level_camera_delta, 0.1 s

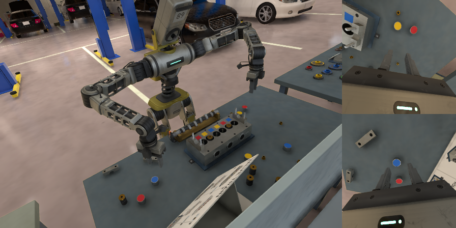R -155 628 538, 0 100 1, 91 0 -42, 46. L 396 556 944, 0 100 0, 67 0 74, 34. Base. Camera 758, -8 57 82, 99 14 0

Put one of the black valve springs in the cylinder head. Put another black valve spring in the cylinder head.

R456514473499509500500 L500500500
